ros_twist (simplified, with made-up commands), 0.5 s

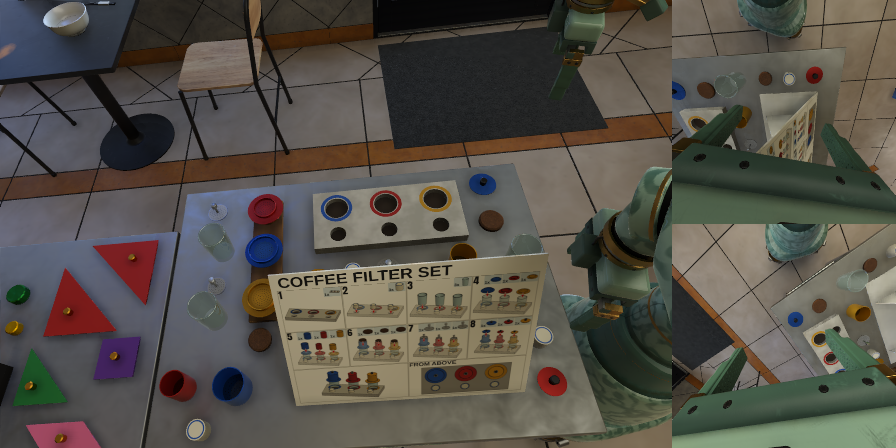R 442 -183 322, 0 0 -100, 0 100 0, 110. L 371 185 244, 5 1 -100, -6 100 0, 110. Base. Camera 588 501 838, 23 -47 -85, -95 -30 -9

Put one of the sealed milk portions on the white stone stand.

right_twist: {linear: {x: 0.000, y: 0.000, z: 0.000}, angular: {x: 0.00, y: 0.00, z: 0.00}}
right_gripper: {position: 0.110}
left_twist: {linear: {x: -0.026, y: 0.019, z: -0.221}, angular: {x: 0.02, y: -0.19, z: 0.18}}
left_gripper: {position: 0.090}
cmd_vel: {linear: {x: 0.000, y: 0.000}, angular: {z: 0.000}}
